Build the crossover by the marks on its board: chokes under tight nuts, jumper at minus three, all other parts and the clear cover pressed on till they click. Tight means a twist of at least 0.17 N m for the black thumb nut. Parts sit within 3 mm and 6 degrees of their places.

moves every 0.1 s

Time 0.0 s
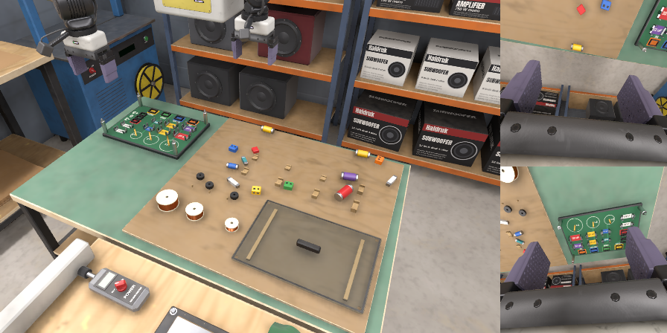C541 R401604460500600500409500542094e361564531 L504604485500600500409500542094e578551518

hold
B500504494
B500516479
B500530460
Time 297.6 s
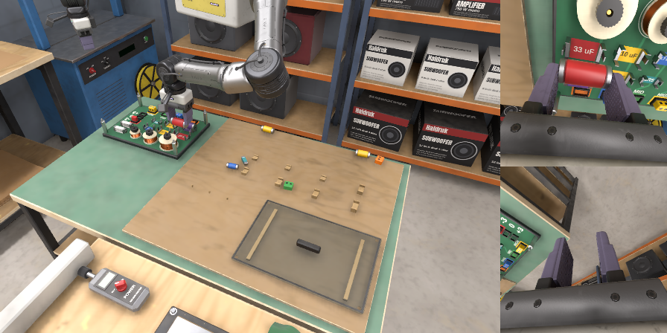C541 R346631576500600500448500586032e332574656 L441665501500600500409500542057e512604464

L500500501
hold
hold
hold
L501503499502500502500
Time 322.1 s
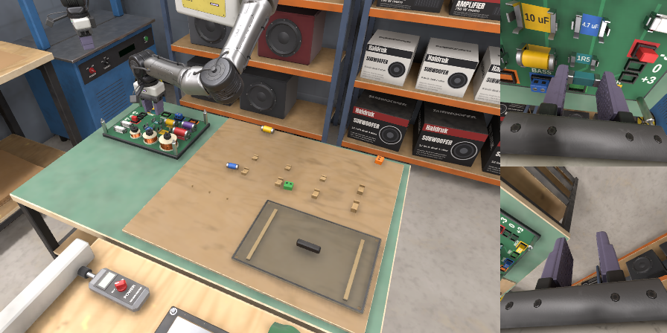C541 R346631576500600500448500586032e332574656 L413669522500600500409500542037e481616477

L501506499503499508500
L502510499504500508500
L501512500503500506500
L499511500502500504500
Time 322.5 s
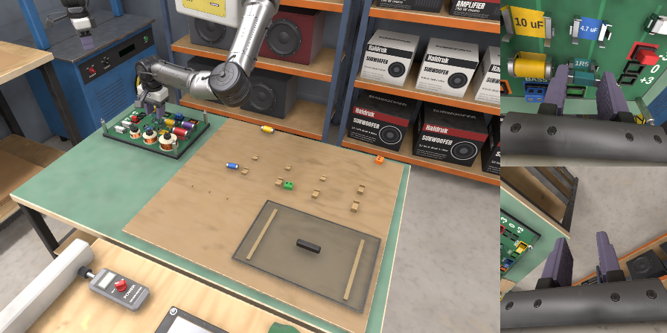C541 R346631576500600500448500586032e332574656 L414673522490599505410489541037e487619476

L499510500
L500507500
L500505500
L500503500
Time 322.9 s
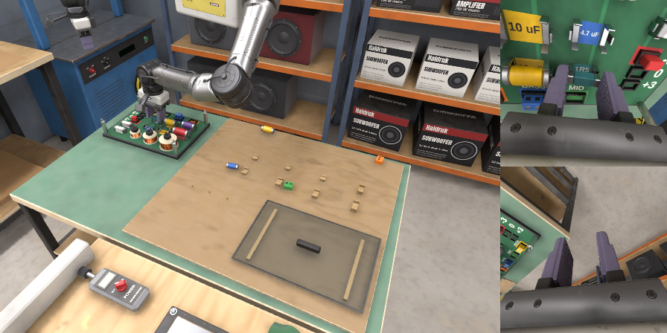C541 R346631576500600500448500586032e332574656 L414676522489599505410488541037e488621477

L501502500499500499500
L501502500497500494500
L500503500495500489500
L499503501496500491500
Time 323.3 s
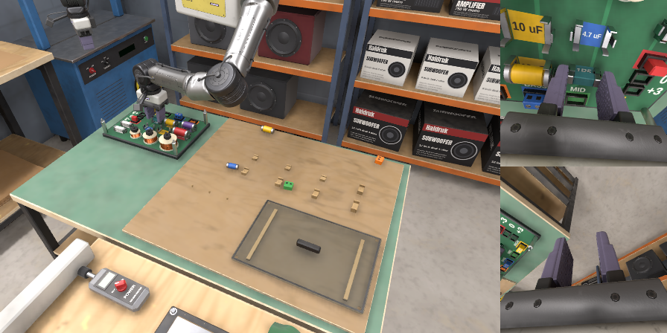C541 R346631576500600500448500586032e332574656 L414677522499600500409499542037e484620478

L499504500e492497502
hold
L500503500
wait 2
L500505500
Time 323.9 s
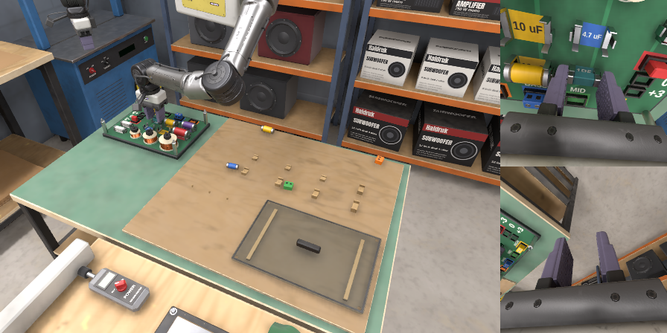C541 R346632576500600500448500586032e332574656 L413677522500600500409500542037e482619478

L500508500
L500510500
L500510500
hold
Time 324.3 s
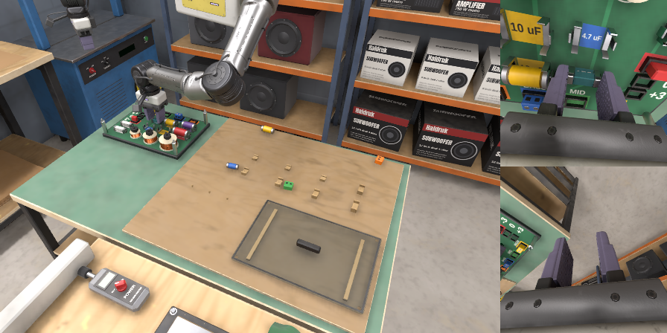C541 R346631576500600499448500586032e332574656 L413678522500600500409500542037e482620479

hold
L500506500
L500503500
L500501500
L500499500
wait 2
L500500500
L500502500
L500501500
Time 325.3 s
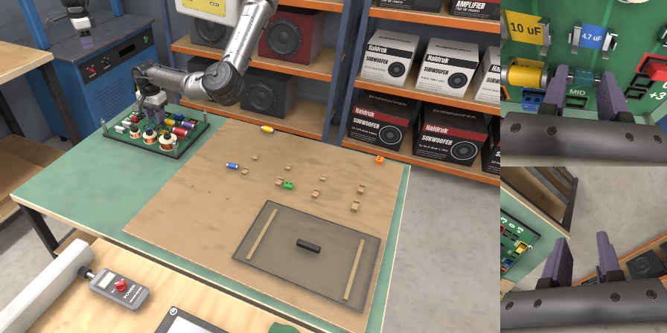C541 R346631576500600500448500586032e332574656 L413678522500600500409500542037e482620479

L500500500500500500510
L500500500500500500507
hold
hold
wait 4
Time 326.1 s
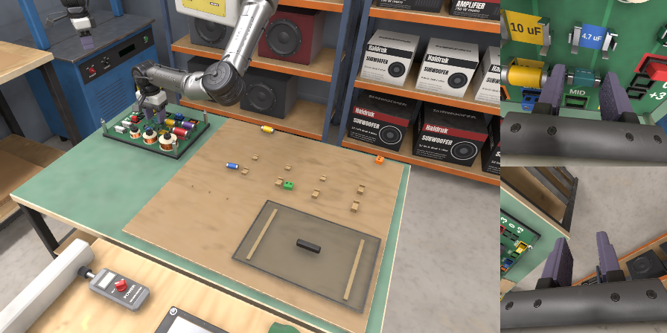C541 R346631576500600500448500586032e332574656 L413678522500600500409500542044e482620479

L500491500
L502482498500500500503
L513480489500499500500
L526486477500498500500e528487481
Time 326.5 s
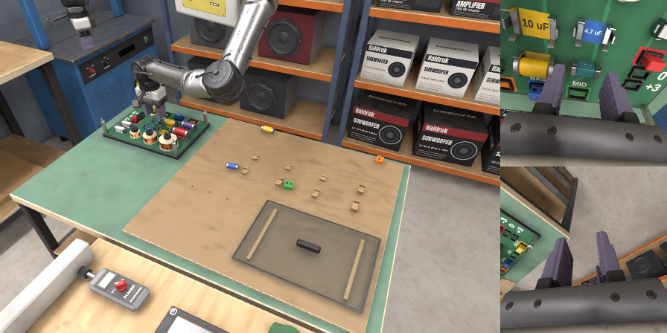C541 R346631576500600500448500586032e332574656 L415672521500600500409500542044e484617476

L538493467500498500500
L543497462500498500500
L545499461500498499500
L546500461500498499500
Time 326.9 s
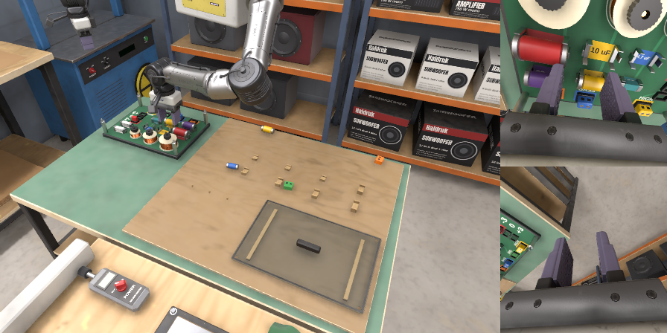C541 R346631576500600499448500586032e332574656 L432670506500600500408500539047e503612468

L546500460500497500500e556481488
L546500460500497500500
L546500460500498500500
L545501461500498500500
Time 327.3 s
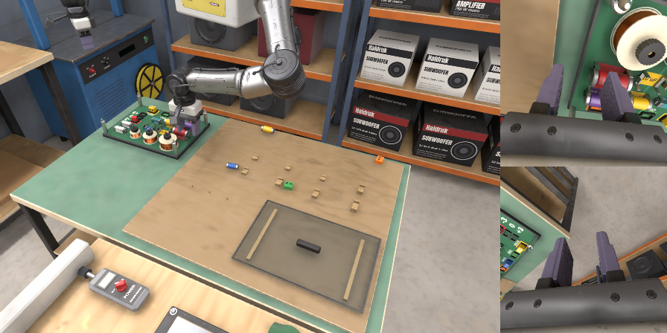C541 R346631576500600499448501586032e332574656 L451670490500600500407500536047e527605465

L545501460500497500500
L545500460
L546500460500498499500e544477507
L545501461500497499500e539478508
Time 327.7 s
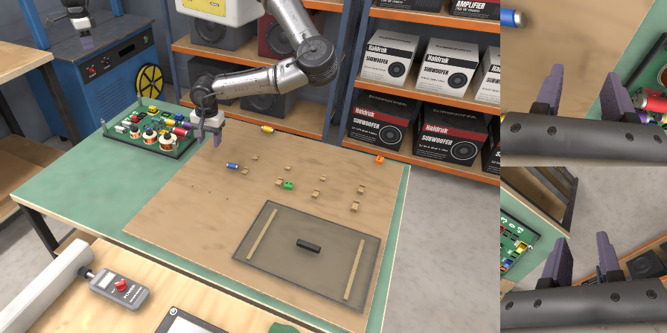C541 R346631576500600499448501586032e332574656 L470670474500600500406500533047e547597468

L541503464e533482509
L535506470500498500500e526488509
L525510479
L516513486
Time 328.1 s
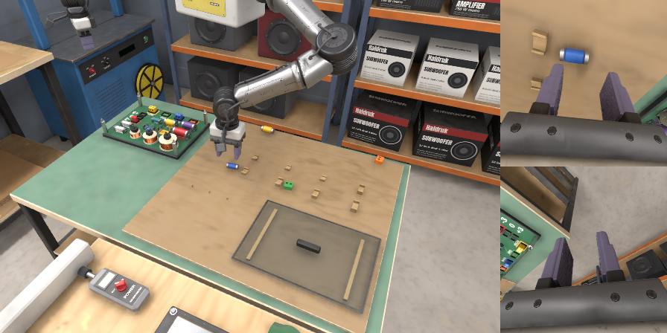C541 R346631576500600499448500586032e332574656 L485673462500600500405500530047e558591471

L507510494499499500500
hold
L500500500
hold
hold
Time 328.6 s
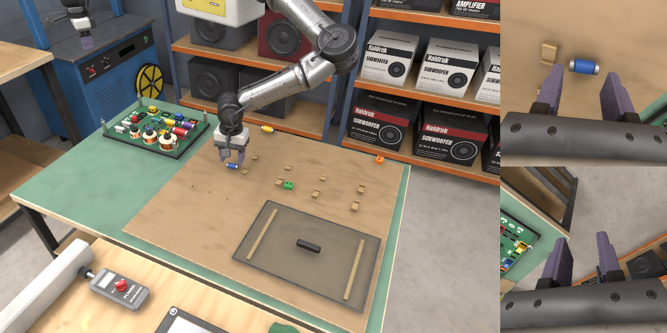C541 R346631576500600500448500586032e332574656 L486675460500600500404500529047e558591472

hold
L500493500
L500486500
L500488502501497500500
L500497505501494500500
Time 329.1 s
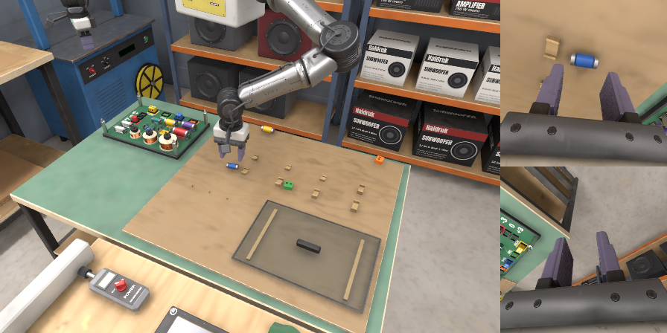C541 R346631576500600500448500586032e332574656 L486671461500600500404500528047e559590472

L500508505500493500500
L500514502500494500500
L500511501500496500500
L500504500
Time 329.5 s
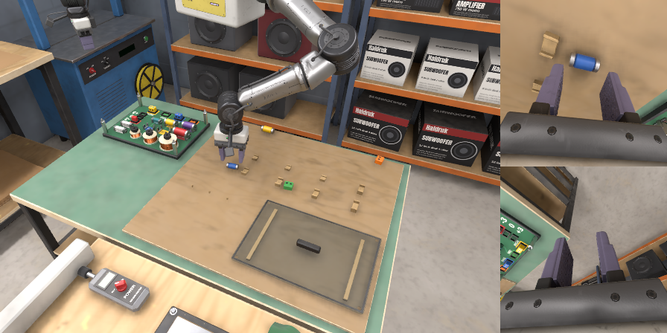C541 R346631576500600500448500586032e332574656 L486675462500600500402500519047e559592472

hold
hold
hold
L500493500
L500487500
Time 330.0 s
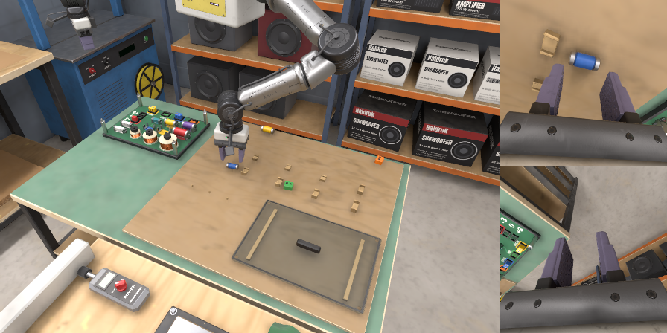C541 R346631576500600500448500586032e332574656 L486673462500600500402500519047e559592472

L500488499
L500496500
L500507501
L500514501
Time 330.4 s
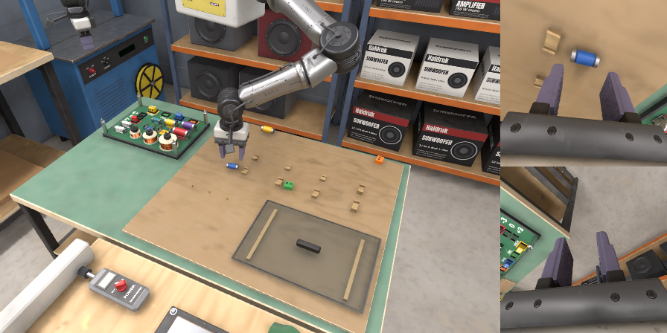C541 R346631576500600500448500586032e332574656 L487673462500600500402500519047e560591473

L500511500
hold
hold
L500500500
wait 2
L499502497500503499500
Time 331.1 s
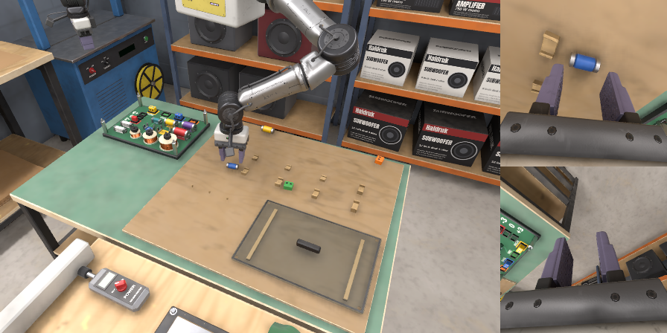C541 R346631576500600500448500586032e332574656 L486675462500600500402500519047e559592472

L498504494500506499500
L498507493500506500500
L499509495500504500500
L500510498
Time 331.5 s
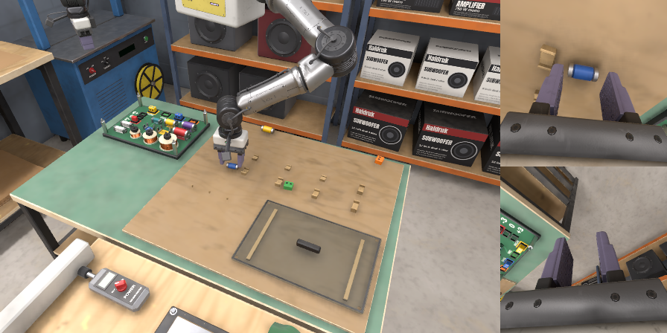C541 R346631576500600500448500586032e332574656 L486677460500600500403500526047e557593472

L499508500500501500500
L500504500
hold
hold
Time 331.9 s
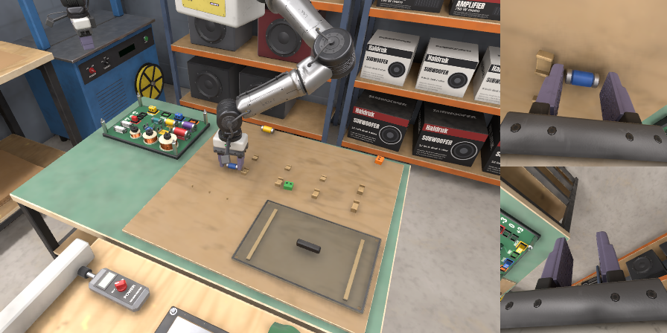C541 R346631576500600500448500586032e332574656 L486680459500600500404500527047e556594472

L500500500500500500460
L500500500500500500460
L500500500500500500460
hold
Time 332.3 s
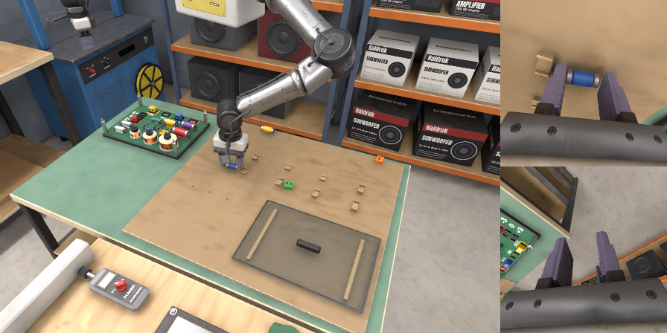C541 R346631576500600500448500586032e332574656 L486680459500600500404500527038e556594472

L500500500500500500460
hold
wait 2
L500491500
L499481501
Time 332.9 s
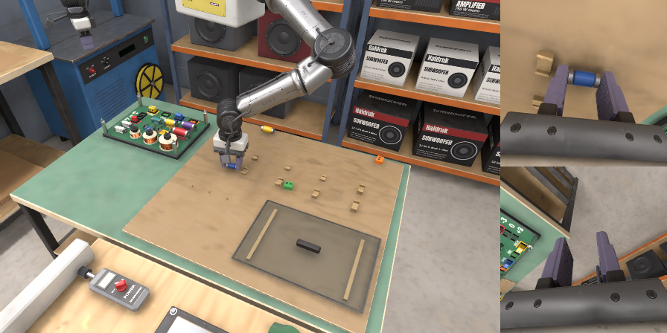C541 R346631576500600500448500586032e332574656 L486679460501600500404500527037e557594472

L492471505e502487497
L482468512501501500500
L467472522501502500500
L457481530500503500500
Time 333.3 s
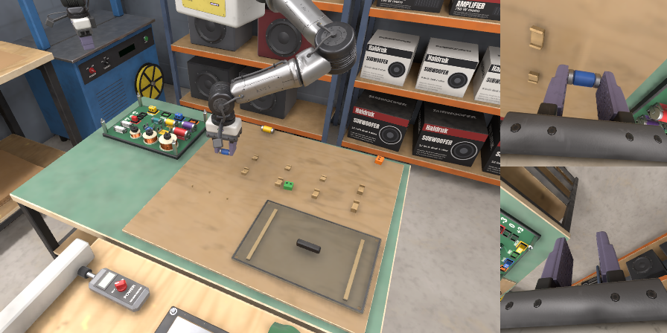C541 R346631576500600500448500586032e332574656 L481668462500600500404500528037e555591470

L450490534500503500500
L450496534500503500500e453517488
L450499535500503500500e449515489
L450500535500503500500
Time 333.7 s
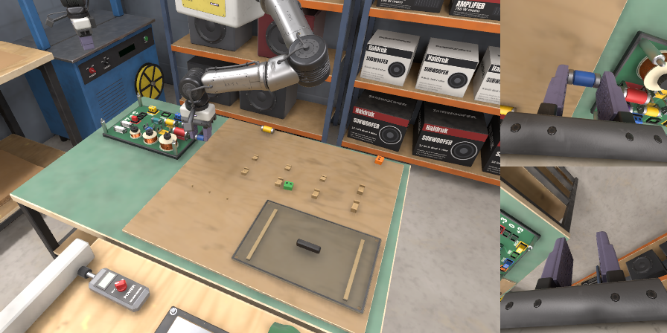C541 R346631576500600500448500586032e332574656 L459664478501600500405501532037e536597465

L449500535500503501500
L449500535501503501500
L450500535500503500500
L450500535500503500500e441513507
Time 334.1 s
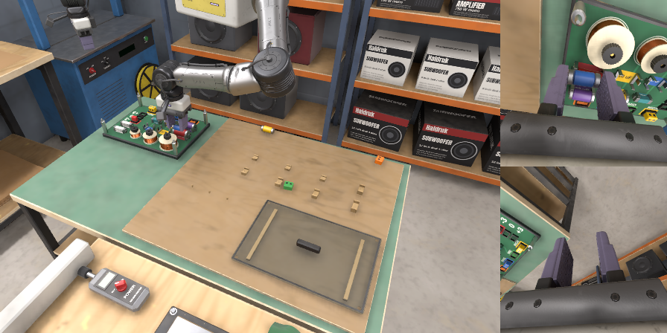C541 R346631576500600500448500586032e332574656 L438664492501600500407500537037e513604464

L450500535500503500500e441510510
L451501534500503500500e443509514
L455503532e449509516
L461505528500502501500
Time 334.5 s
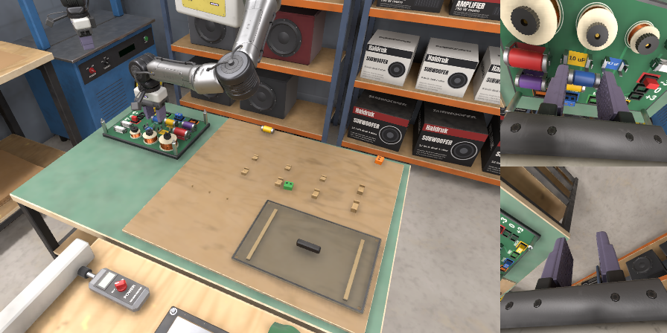C541 R346631576500600500448500586032e332574656 L417665506501600500408501540037e490608469

L471508520500502501500
L481509514
L491507507500501500500
hold
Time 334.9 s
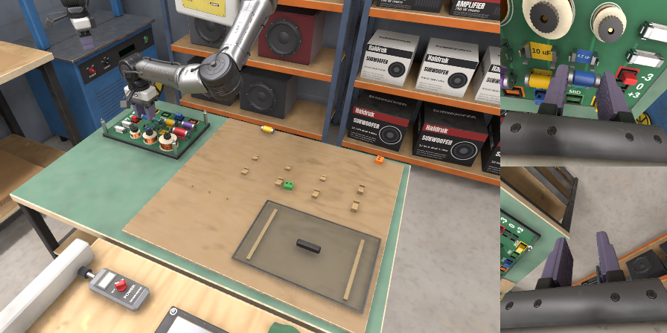C541 R346631576500600500448500586032e332574656 L408668512500600500409500542037e480611474

hold
hold
hold
L501502499502500504500
